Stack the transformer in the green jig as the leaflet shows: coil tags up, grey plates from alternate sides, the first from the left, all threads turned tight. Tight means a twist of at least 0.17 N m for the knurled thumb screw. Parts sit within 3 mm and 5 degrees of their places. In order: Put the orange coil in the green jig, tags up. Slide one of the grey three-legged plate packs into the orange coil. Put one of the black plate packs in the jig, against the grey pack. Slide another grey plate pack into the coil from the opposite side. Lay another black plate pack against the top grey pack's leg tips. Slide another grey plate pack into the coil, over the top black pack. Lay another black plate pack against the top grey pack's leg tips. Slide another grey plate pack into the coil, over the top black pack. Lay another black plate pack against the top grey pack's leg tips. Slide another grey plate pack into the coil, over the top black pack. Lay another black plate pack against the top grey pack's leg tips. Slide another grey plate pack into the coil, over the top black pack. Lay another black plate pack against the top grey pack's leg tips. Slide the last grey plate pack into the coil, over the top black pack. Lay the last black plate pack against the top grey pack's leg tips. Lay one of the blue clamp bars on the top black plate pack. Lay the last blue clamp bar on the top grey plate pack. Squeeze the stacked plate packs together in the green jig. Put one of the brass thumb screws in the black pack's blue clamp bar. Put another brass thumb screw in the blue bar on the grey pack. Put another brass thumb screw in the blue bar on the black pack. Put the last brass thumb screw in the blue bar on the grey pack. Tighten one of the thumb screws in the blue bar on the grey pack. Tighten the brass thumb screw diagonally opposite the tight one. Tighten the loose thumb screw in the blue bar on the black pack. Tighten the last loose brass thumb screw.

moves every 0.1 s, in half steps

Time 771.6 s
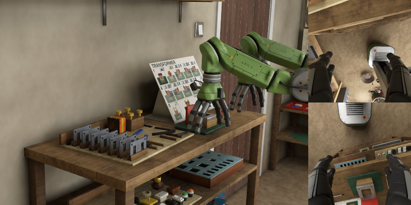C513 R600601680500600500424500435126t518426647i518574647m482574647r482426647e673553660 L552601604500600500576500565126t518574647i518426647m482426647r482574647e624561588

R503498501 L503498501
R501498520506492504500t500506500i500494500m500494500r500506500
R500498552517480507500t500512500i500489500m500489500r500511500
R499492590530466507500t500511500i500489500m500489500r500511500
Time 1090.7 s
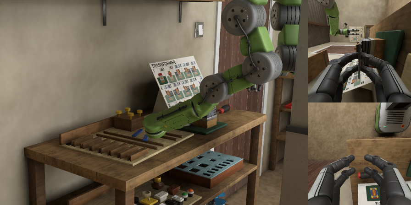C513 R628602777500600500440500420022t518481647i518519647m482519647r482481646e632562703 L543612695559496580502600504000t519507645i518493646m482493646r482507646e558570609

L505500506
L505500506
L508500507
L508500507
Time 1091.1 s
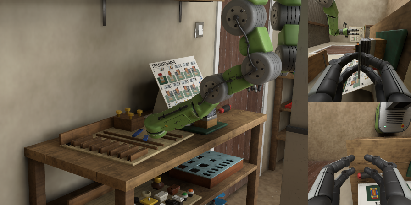C513 R628602777500600500440500420022t518481647i518519647m482519647r482481646e632562703 L544612697559496580502600503000t519507645i518493646m482493646r482507646e558570610

L505500506
L505498506
L506498508
L508498507
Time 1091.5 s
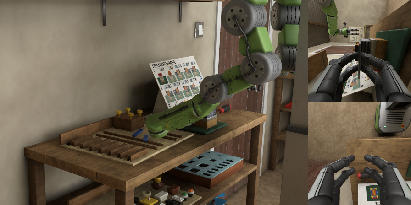C513 R628602777500600500440500420022t518481647i518519647m482519647r482481646e632562703 L546613699559496580502600504000t519507645i518493646m482493646r482507646e559571611

L507498505
L507498505
L508498507
L508498507
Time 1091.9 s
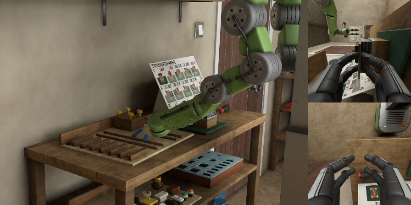C513 R628602777500600500440500420022t518481647i518519647m482519647r482481646e632562703 L547613701559496580502600503000t519507645i518493646m482493646r482507646e559571611

L505500506
L505500506
L508498507
L508498507
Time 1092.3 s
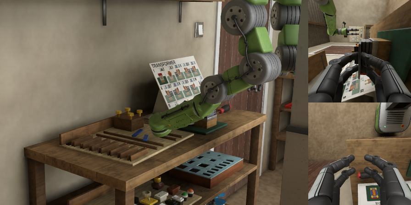C513 R628602777500600500440500420022t518481647i518519647m482519647r482481646e632562703 L549613703559496580502600504000t519507645i518493646m482493646r482507646e559571612

L507498505
L504498503
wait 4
Lt500473482i500542466m500542467
hold
hold
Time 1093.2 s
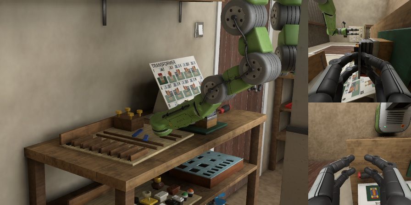C513 R628602777500600500440500420022t518481647i518519647m482519647r482481646e632562703 L549613704559496580502600503000t519507645i518493646m482493646r482507646e560571612

L501500497t500482490i500529482m500528483r500472483
Lt500497499i500506498m500505498r500495498
Lt500501500i500499500m500499500r500501500
Lt500501500i500499500m500499500r500501500
Lt500502499i500499499m500499499r500501499
